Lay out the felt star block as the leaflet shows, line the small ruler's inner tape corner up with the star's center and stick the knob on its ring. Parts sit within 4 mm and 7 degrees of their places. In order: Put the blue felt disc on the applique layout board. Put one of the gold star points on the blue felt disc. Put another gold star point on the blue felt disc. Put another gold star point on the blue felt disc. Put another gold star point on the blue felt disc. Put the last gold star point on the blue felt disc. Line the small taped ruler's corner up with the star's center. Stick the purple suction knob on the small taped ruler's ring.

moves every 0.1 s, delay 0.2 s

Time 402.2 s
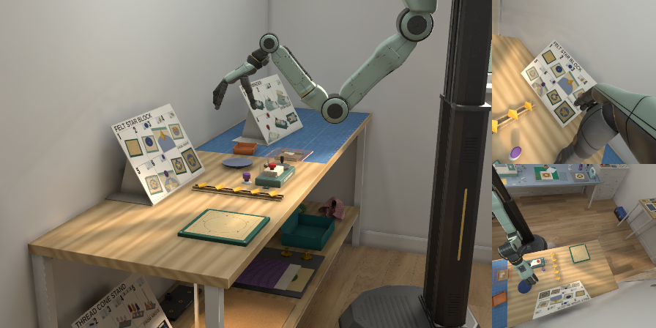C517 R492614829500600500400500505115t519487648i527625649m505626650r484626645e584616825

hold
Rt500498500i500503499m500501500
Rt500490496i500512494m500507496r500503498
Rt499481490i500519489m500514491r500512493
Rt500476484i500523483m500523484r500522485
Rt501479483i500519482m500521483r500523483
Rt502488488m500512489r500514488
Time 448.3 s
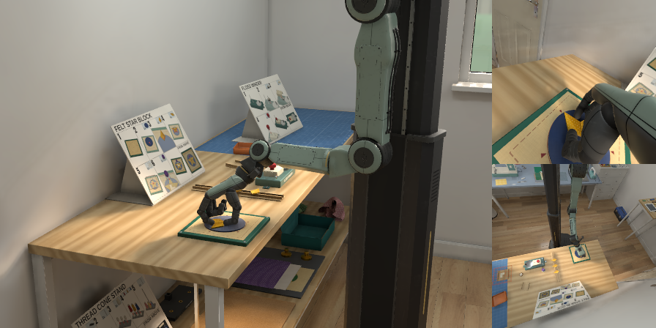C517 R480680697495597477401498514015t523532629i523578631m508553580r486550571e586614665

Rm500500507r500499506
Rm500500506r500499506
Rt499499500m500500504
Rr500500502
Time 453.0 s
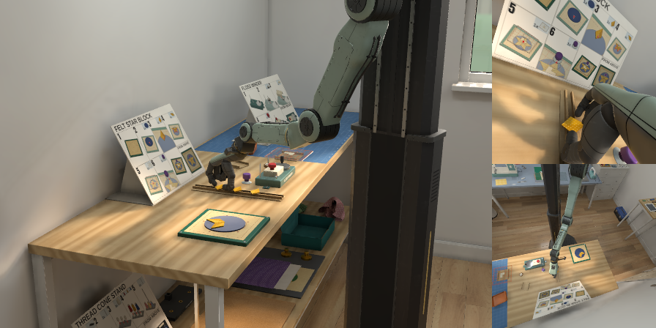C517 R478682789493600497431497572017t522530628i523581630m508552590r486549579e555603705

Rt501497499i501497498m500500498r500500499
Rm500500496r500500496
Rt501500499i501495499
Rt500502500i500497500m500500496r500500496
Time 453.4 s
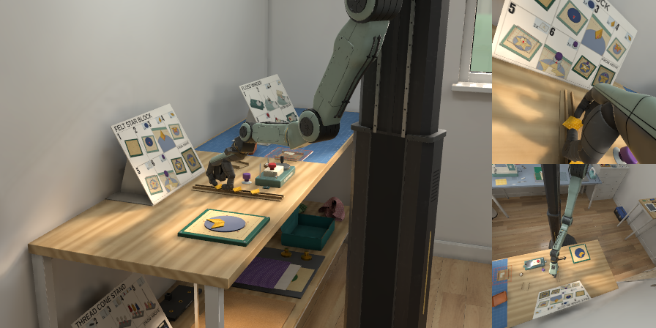C517 R478682789493600497431497572014t522532628i523578630m508553588r486549579e555603705

Rt500502500m500500496r500500497
Ri500497499m500500496r500501497
Rm500500497
Rr500501498
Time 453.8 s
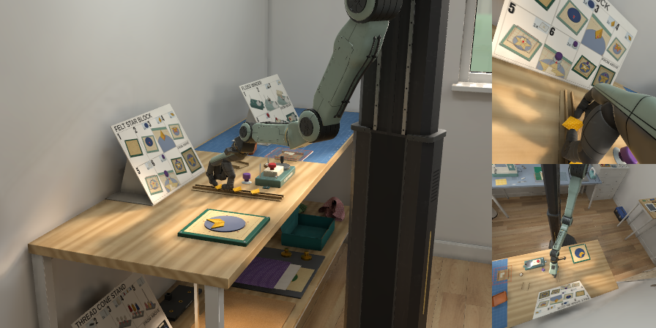C517 R478682789493600497431497572014t523532629i523578631m508553584r486549574e555603705

R501497497501499501500
R501492493503499502500
R502485485505499503500
R503480476507499504500
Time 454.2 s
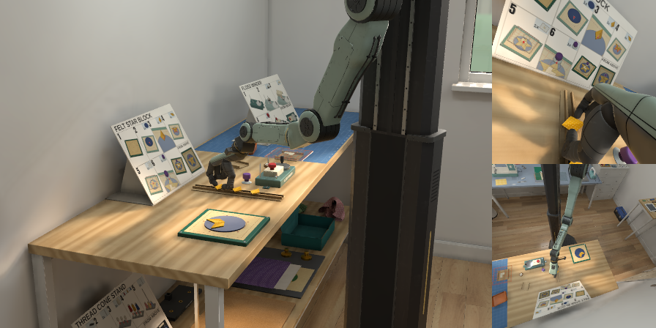C517 R478681788492600498430496572014t523532629i523578631m508553581r486550571e557605702

R505480465508499506500
R506482457509498507500
R506486451508497506500
R505490450506497506500
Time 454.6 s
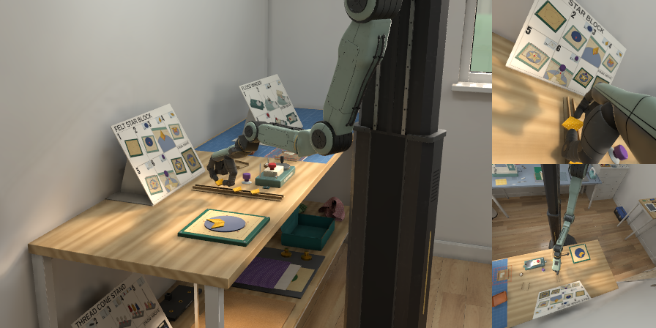C517 R480672776485598509430483569014t523532629i523578631m508553581r486550571e568612684

R505494450504497505500
R505497450502497503500
R505499450499497501500
R505500450496496499500
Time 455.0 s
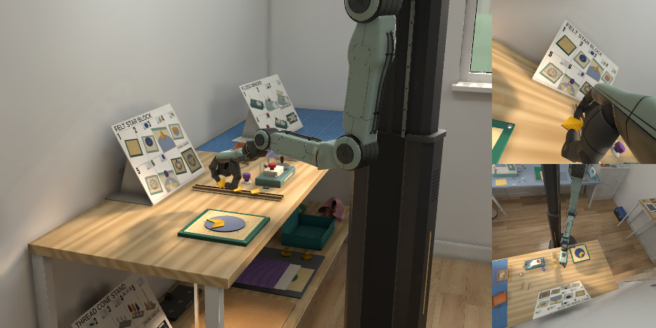C517 R482668757478596517429472565014t523532629i523578631m508553581r486550571e579614671

R504503451493496496500
R503506451492496495500
R503509453492496494500
R503513456492497492500
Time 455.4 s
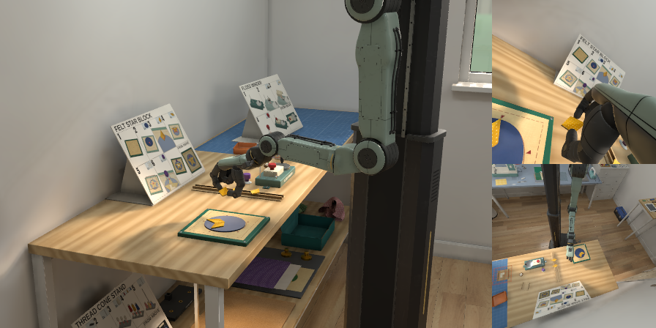C517 R484668735479597512425476562014t523532629i523578631m508553581r486550571e590614662

R502516463492497493500
R501517471493497494500
R501514481495498495500
R500509490
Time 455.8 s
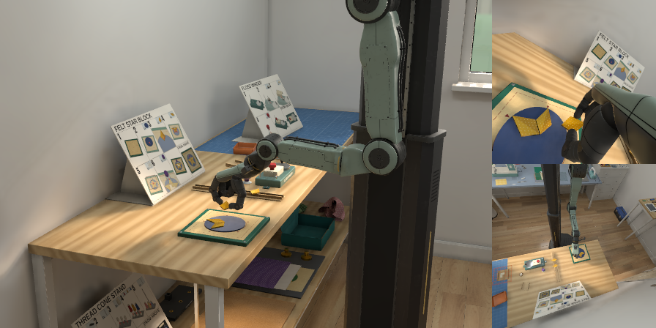C517 R486674716489599501421490560014t523532629i523578631m508553581r486550571e595613661

R500505496499500499500
hold
R500500500499500500500
hold
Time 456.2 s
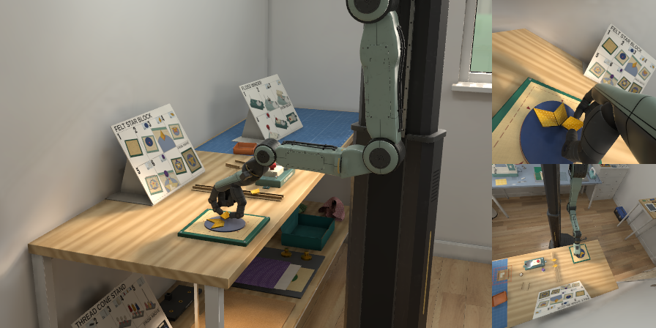C517 R486678710493600497420497559014t523532629i523578631m508553581r486550571e595613662

hold
R500501500
R500503500500499500500
R500504500
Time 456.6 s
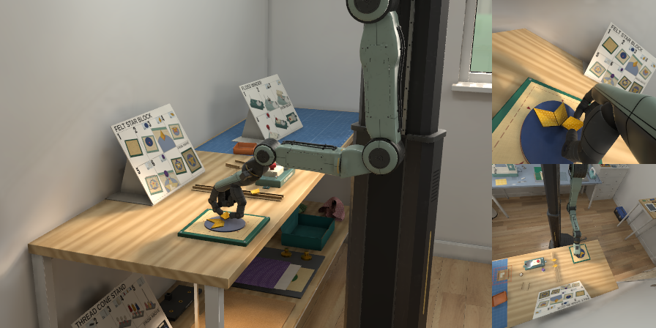C517 R486678710493600496420497560014t523532629i523578631m508553581r486550571e594613662

R500505500
R500504500
R500502500t499501499
R500501500t500501500i500499500
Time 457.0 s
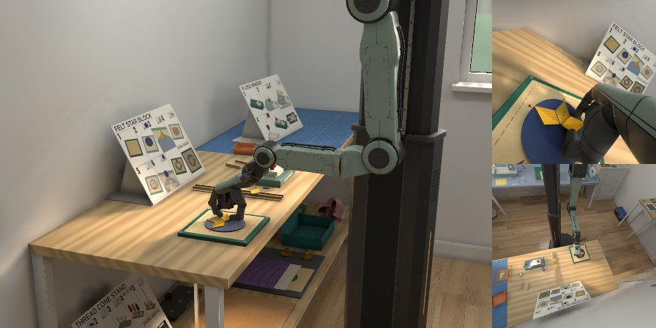C517 R486680710493600496419497559014t523532629i523578631m508553581r486550571e594613662

Rt500499500i500501500
hold
Rt500498500i500501500
Rt500498500i500502500
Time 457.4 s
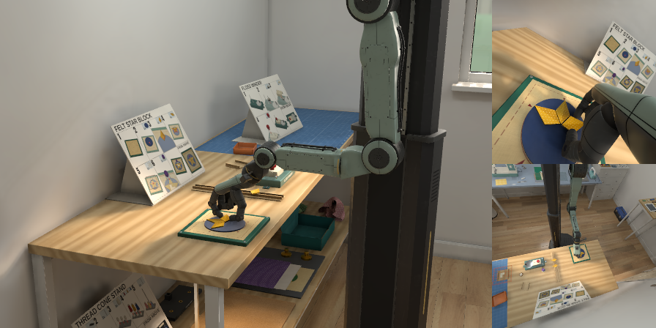C517 R486681710493600496419497559015t523531628i523578631m508553581r486550571e594613662

Rt500496501i499504500
Rt500495501i499505500
Rt500495500
Rt500496500i500501500
hold
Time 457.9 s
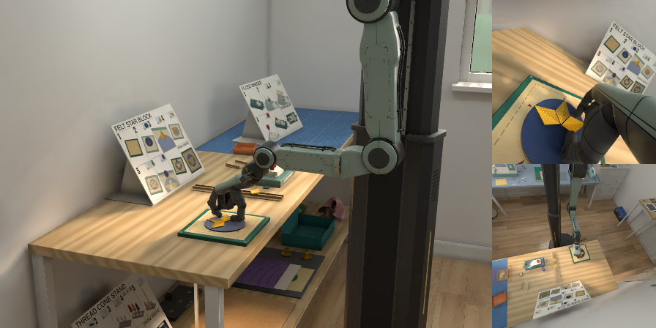C517 R486680710493600496419497559022t523527629i523583631m508553581r486550571e594613662

hold
R500496502501499500500i500504499m500500508r500499507
R501491505502498501500
R502486513503495503500t500501500i500503500m500500507r500499507
R503482521504493505500
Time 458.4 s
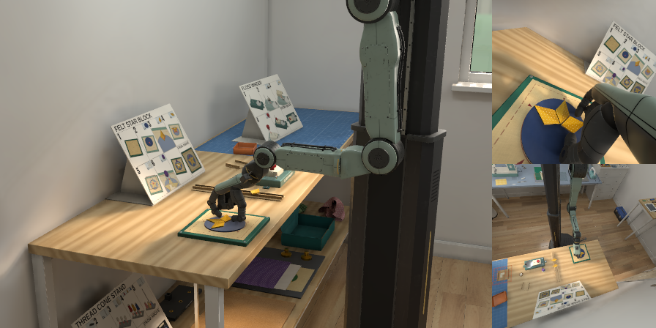C517 R486679710493600497419496558025t523525629i523585630m508552585r486549575e594613661

R504482528506491505500
R504484534507489505500
R504487538508488504500
R504491539508488503500
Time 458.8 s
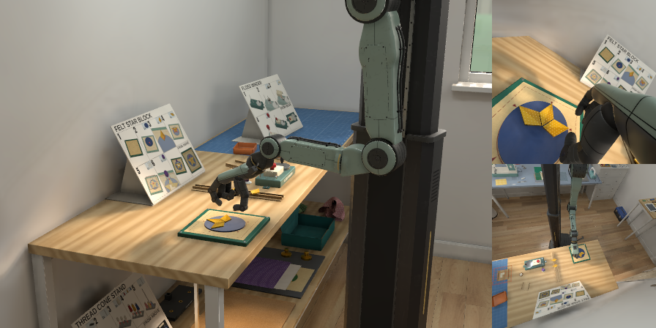C517 R487672721487599503413487547025t523526629i523587631m508552589r486548580e593613659

R504493541508487502500
R505495545508487500500
R505497548506486498500
R504499549502486495500
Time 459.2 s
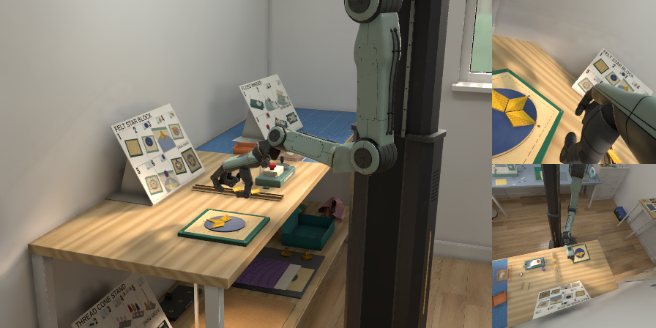C517 R489668737481598510407479530025t523526629i523587631m508552589r486548580e587614663

R503501548499486494500
R503503546497487493500
R503505542496488492500
R503506535496489493500
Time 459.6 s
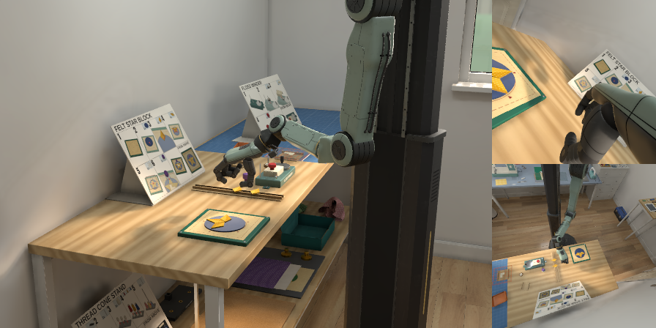C517 R491668760484598509401484505025t523526629i523587631m508552589r486548580e571612688

R502507531495491494500
R502508527495492495500
R501509523495493495500
R501510518496495496500
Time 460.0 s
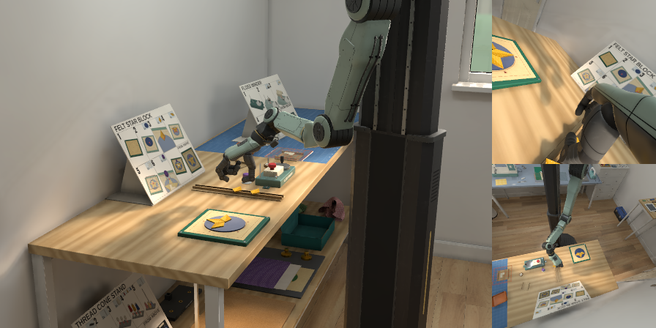C517 R492671776493600500401493490025t523526629i523587631m508552589r486548580e562603710

R501508512497497498500
R501505506498499499500
R500502502500500499500
hold
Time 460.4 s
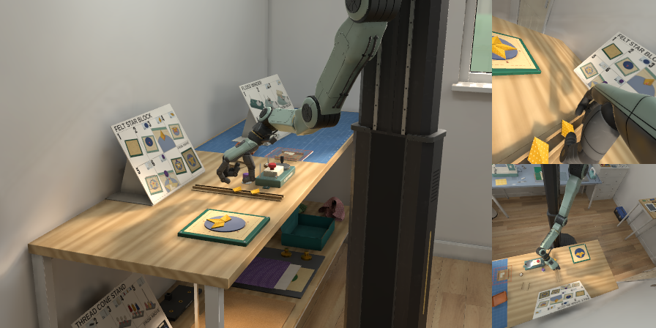C517 R493676782498600493401497483025t523526629i523587631m508552589r486548580e557595722

hold
hold
R500504500
R500508500
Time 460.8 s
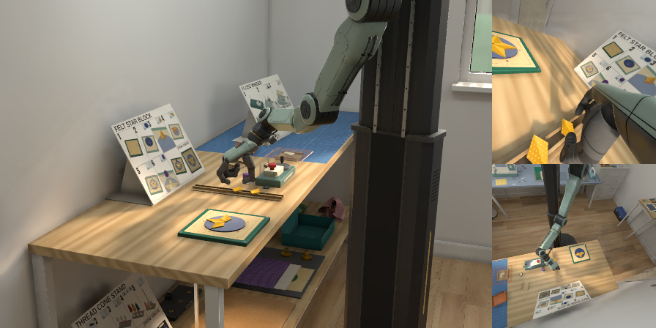C517 R493676783499600493401497483025t523526629i523587631m508552589r486548580e557595722

R500511500499500500500
R500512501
R500509501
R500505500
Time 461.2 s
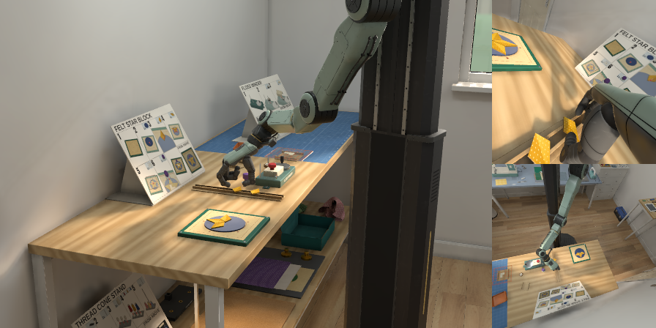C517 R493679782499600493401497483025t523526629i523587631m508552589r486548580e557593724

R500502500
hold
Rt499500500i499499500
Rt500502500i500498500
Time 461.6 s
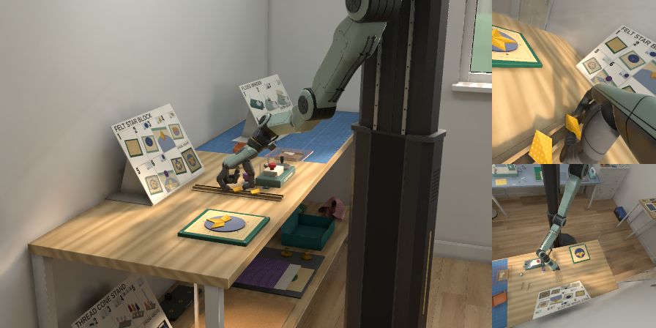C517 R493682783499600492401497483025t523526628i523587630m508552589r486548580e556591726

Rt500505500i501495500
Rt500508500i501492500
Rt500511500i501490500
Ri500495500
Rt500501501i500499500
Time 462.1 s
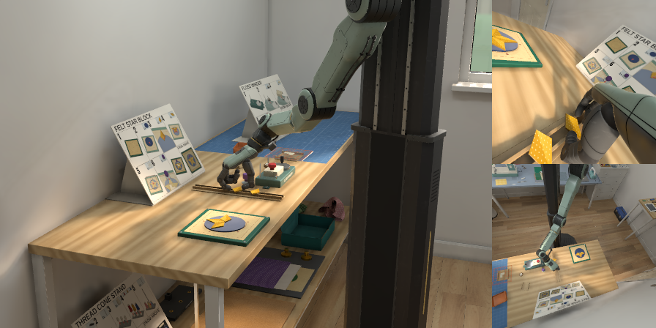C517 R493682783499600492401497483016t522531628i523580630m508552589r486548580e556591726

Rt500497499i500497498m500500498r500500499
Rm500500496r500500496
Rt500500499i501495499
Rm500500496r500500496
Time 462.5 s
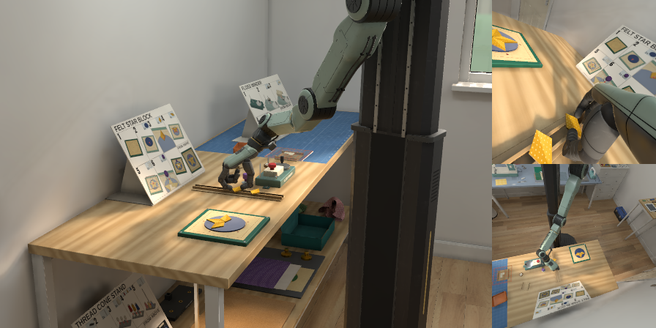C517 R493682783499600492401497483014t522532628i523578630m508552588r486548579e556591726

Rm500500496r500500497
Rm500500496r500501497
Rm500500497r500501497
R500500499m500501498r500501498
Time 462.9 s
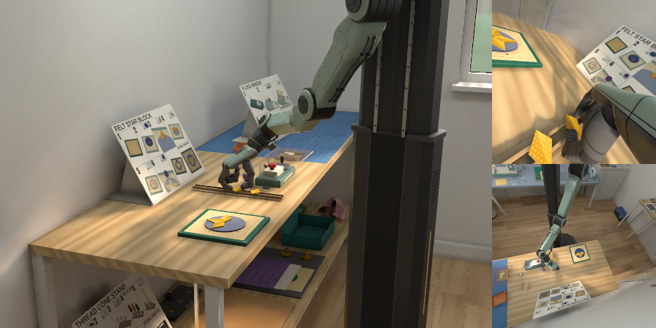C517 R493682783499600493401497483014t522532628i524578631m508552583r486549574e556591726

R500497498501501501500
R500493495503504502500
R501490492504507502500
R501489489504508503500
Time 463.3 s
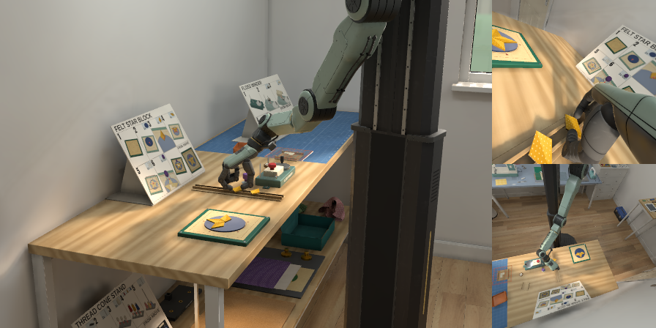C517 R493681783498600494401497485014t522532629i524577631m508553580r486550572e558596721

R501488488503509504500
R500489486504511504500
R500490482504514505500
R500490478504516506500
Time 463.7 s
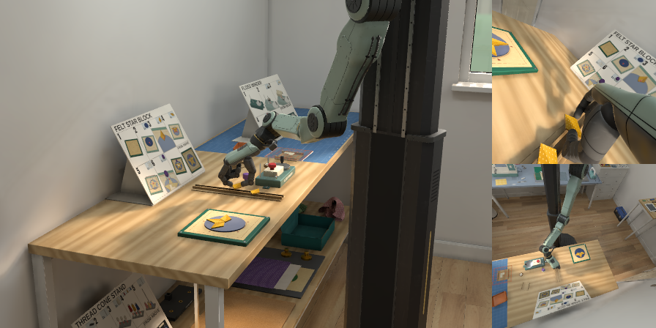C517 R493676779493600499400493496014t522532629i524577631m508553580r486550572e563603710

R500489475504518506500
R500490471504521507500
R500492468503523508500
R500494469502521508500
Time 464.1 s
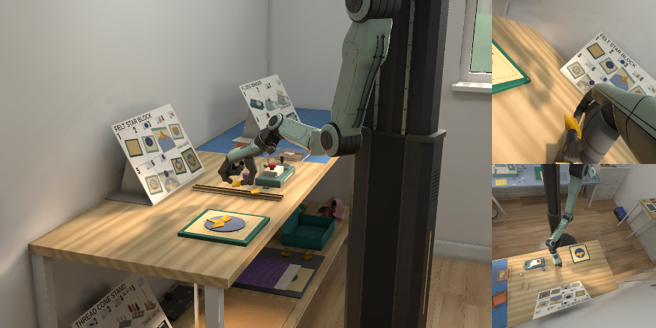C517 R493671769486599509404484523014t522532629i524577631m508553580r486550571e574613683

R500495472501519507500
R499496474500518507500
R499497477499515506500
R500498480498512505500
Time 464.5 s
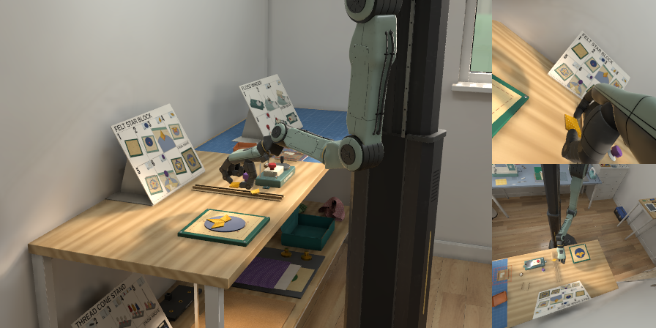C517 R493668757480597516416475548014t522532629i524577631m508553580r486550571e582614668

R499499482498512505500
R499499482498512504500
R500499482498512504500
R499499482497512504500
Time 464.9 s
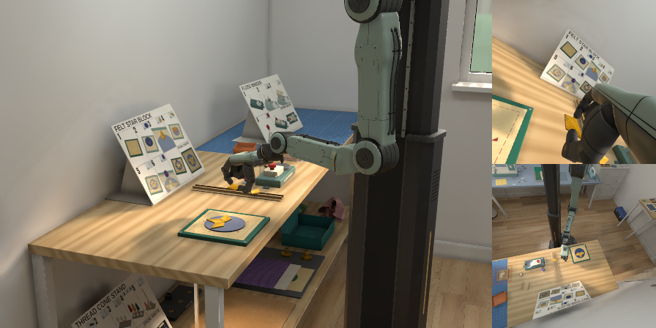C517 R492667747476595519432470567014t522532629i524577631m508553580r486550571e591614659

R499500482496511503500
R499499482496512503500
R500500482495513503500
R499500479494514502500
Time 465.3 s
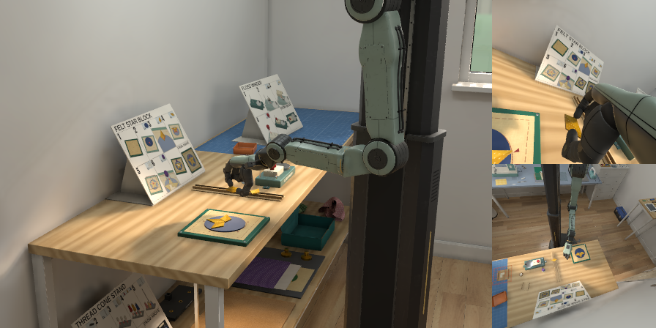C517 R492667739474595519447470579014t522532629i524577631m508553580r486550571e597613658

R499501477493516502500
R499501475493517502500
R498501471491519501500
R498502468490522500500
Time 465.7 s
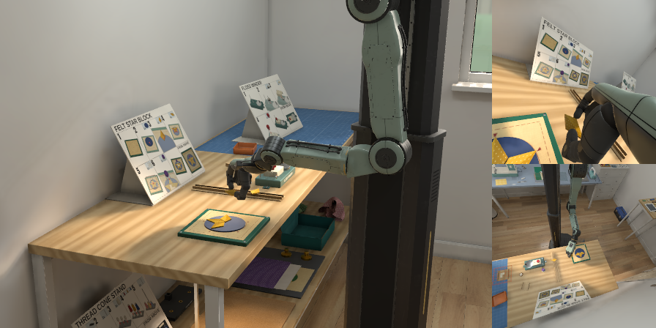C517 R492667730475595517469476592014t522532629i524577631m508553580r486550571e599613661

R497505465490525499500
R497507464489526498500
R497509464490526496500
R497512464491526494500
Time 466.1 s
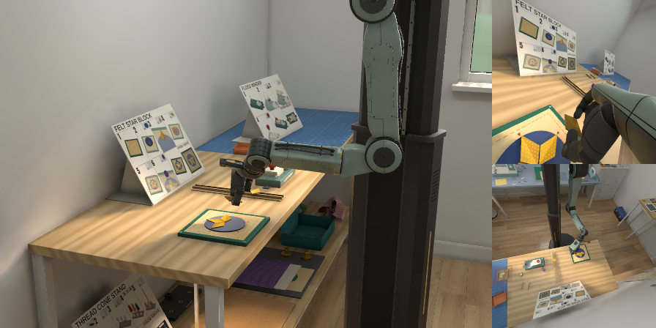C517 R491668715478597513504488599014t522532629i524577631m508553580r486550571e590614666

R497514467492524493500
R497516472493521493500
R498515480495515494500
R499512488497509495500
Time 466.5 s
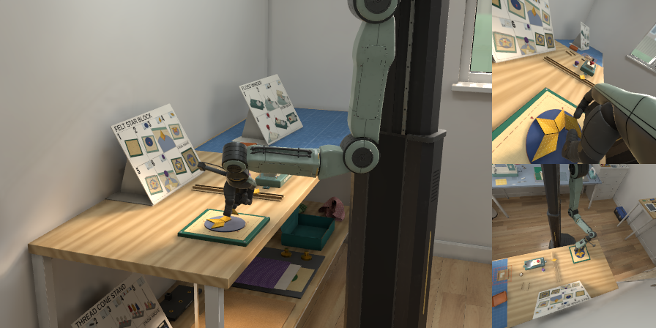C517 R491673700489599509540496592014t522532629i524577631m508553580r486550571e573614667

R500508494497504497500
hold
R500501500499500499500
hold
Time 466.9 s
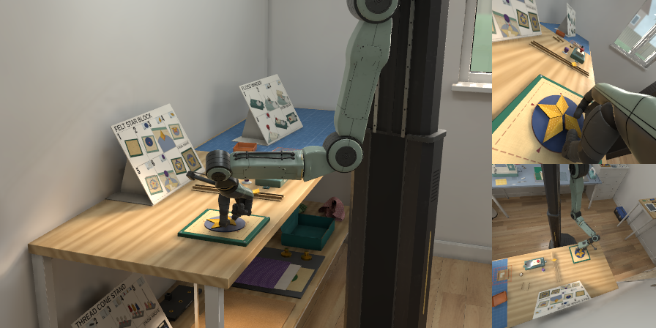C517 R491678695495600506551497586014t522532629i524577631m508553580r486550571e567613667

hold
hold
R500502500
R500504500499501500500
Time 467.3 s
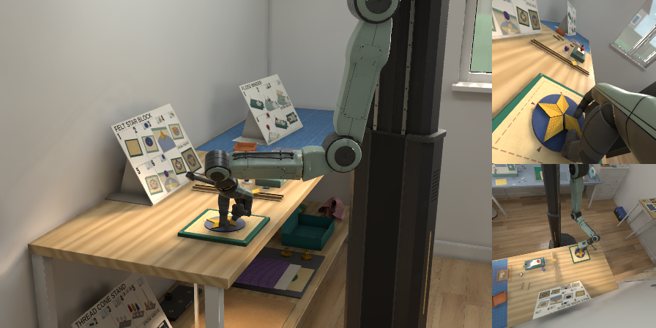C517 R490678695496600506551497586014t522532629i524577631m508553580r486550571e567613667

R500505500
R500504500
R500503500t501501499
Rt500501500i500498500
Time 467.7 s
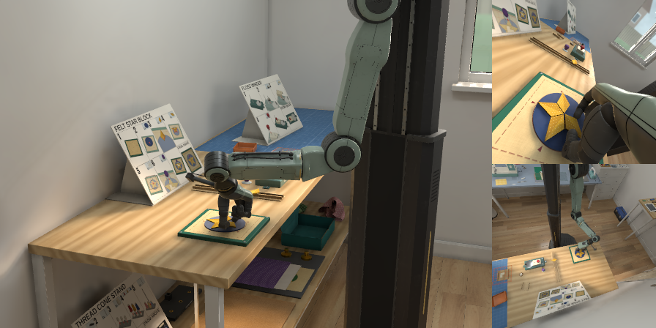C517 R491680695496600505552498586014t522532629i524577631m508553580r486550571e566613667

Rt499500500i500501500
R500500500t500499500
hold
Rt500498500i500502500
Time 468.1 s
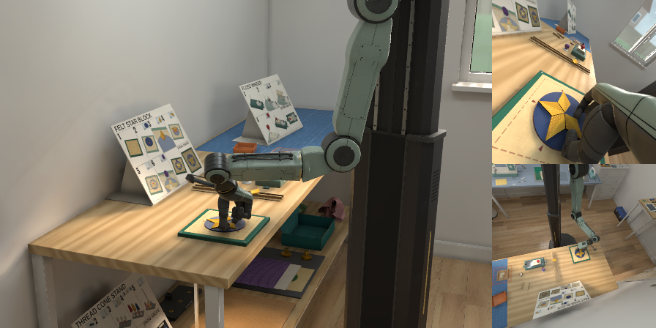C517 R490680695496600505551498586014t522532629i523577631m508553580r486550571e566613667

Rt500497500i499505500m500500502r500500502
Rt500496500i499505500
Rt500498500
Rt500501500i500502500
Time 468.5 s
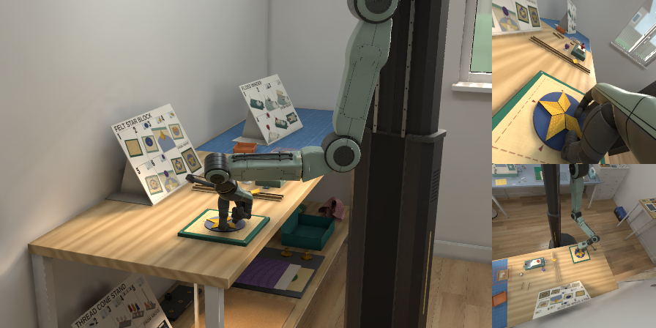C517 R490680695496600505551498586020t522528629i523582631m508553582r486550573e566613667

Rt500501500
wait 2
R501496502501499501500t500498500i500502500m500499502r500499501
R502491505501497502500i500503500m500499504r500499504
R504486511501494503500t500498500i499502500m500499505r500499505
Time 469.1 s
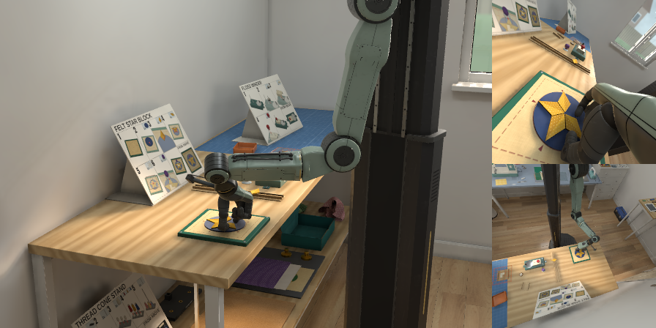C517 R490680696495600505551498586021t522528629i523584631m508553582r486550573e566613667

R506482518502492505500m500500504
R508481525504489506500m500500503r500500502
R509483531506486507500r500500501
R510486536507485506500r500500501
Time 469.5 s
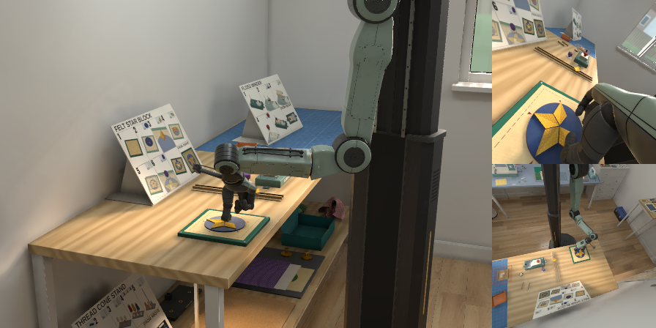C517 R493672704488599507540498592024t522526629i522586631m508552588r486548579e577614667

R511489538508485504500m500500501
R511492539509485503500
R511494539509485502500
R511495540509485501500
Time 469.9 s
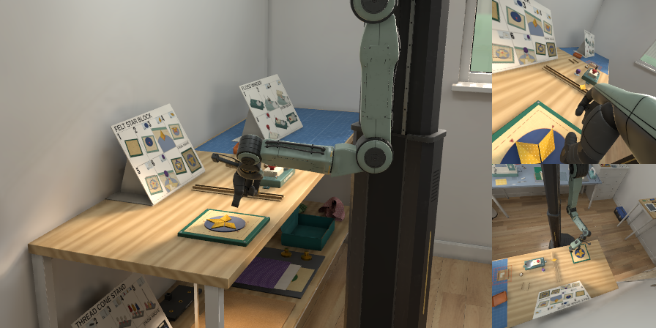C517 R497667720479597513517490598024t522526629i522586631m508552589r486548579e592614665

R511497541508485499500
R511499541507485497500
R509500541506485496500
R508501538503486495500
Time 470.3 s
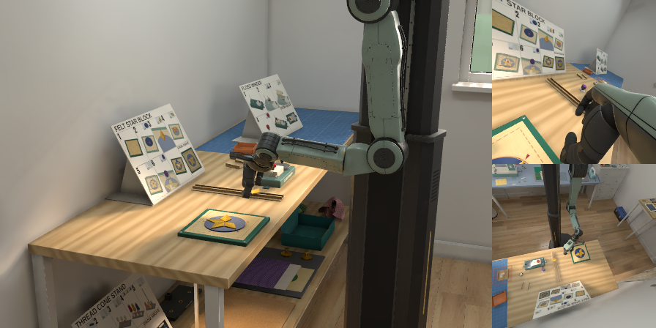C517 R501666739477596518493481598024t522526629i522586631m508552590r486549579e597613660

R508502535501488494500
R508503534501488494500
R508504533500488495500
R507505532498489495500
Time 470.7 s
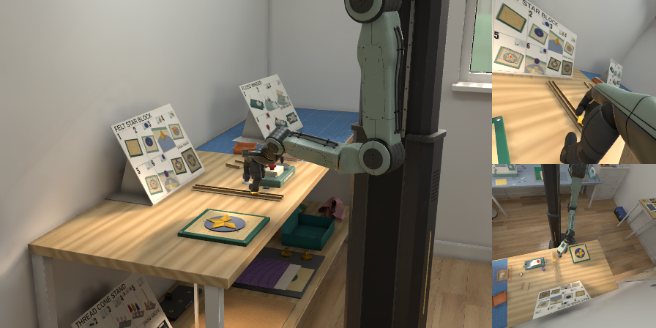C517 R505666754482597515471480594024t522526629i522586631m508552590r486549579e591614660

R507507533496489495500
R507509533495488494500
R507511530495488495500
R505513525495490496500
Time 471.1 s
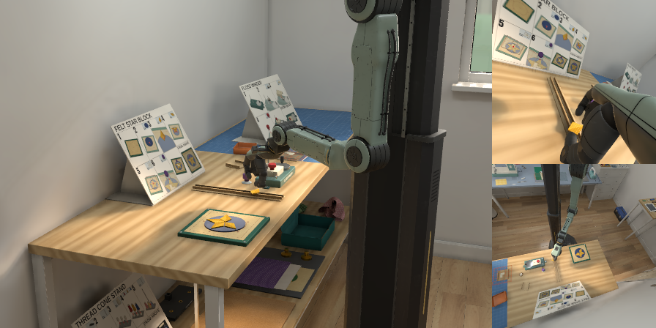C517 R509670768488599506453489588024t522526629i522586631m508552590r486549579e581614669

R504512518496493497500
R503509510497496498500
R502505504
R501502501
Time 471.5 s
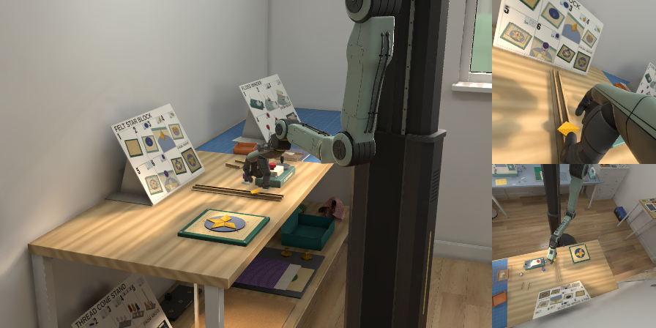C517 R510675776492600498443497582024t522526629i522586631m508552590r486549579e576613679

hold
hold
R499503500
R499508500
R499512500
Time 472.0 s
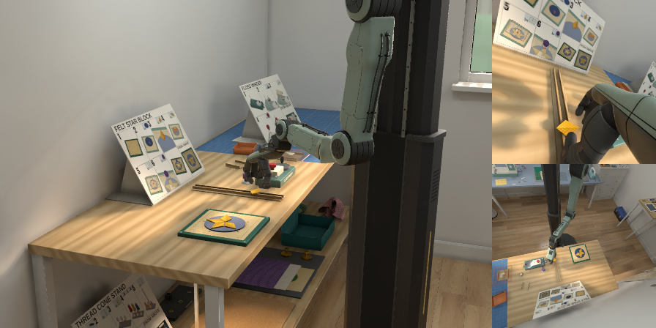C517 R511676777492600498443497582024t522526629i522586631m508552590r486549579e576613680

R499513500
R499509500
R500505500
hold
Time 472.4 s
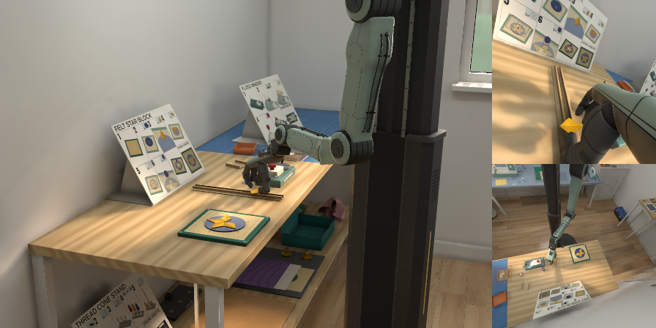C517 R510681777493600498443497582024t522526629i522586631m508552590r486549579e576613680

hold
Rt500502500i500498499
Rt500505500i501494500
R500501500t500508500i501491500
Rt500511500i501490500
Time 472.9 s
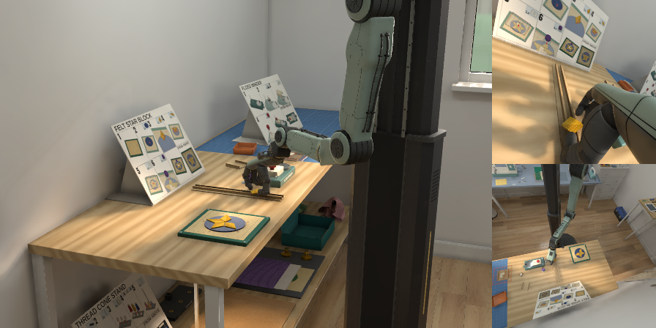C517 R510682777493600498443497582024t522526628i522586631m508552590r486549579e576613681

Ri501495500
Rt500498500i500499499
Rt500497499i500496498m500500498r500500498
Rm500499496r500500496
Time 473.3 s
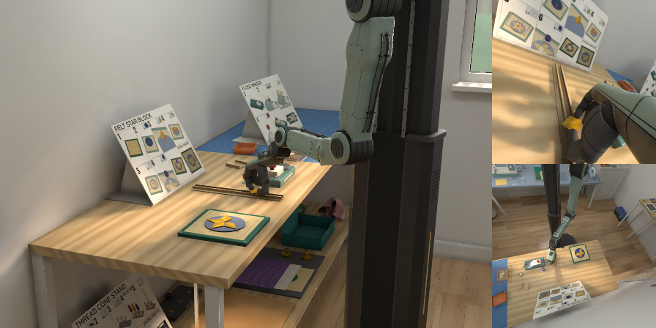C517 R510681777492600498443497582013t522533629i523579632m508552590r486549579e576613681

Rt501501499i501496499
Rm500500496r500500497
Rt500502500m500500496r500500497
Rr500501497
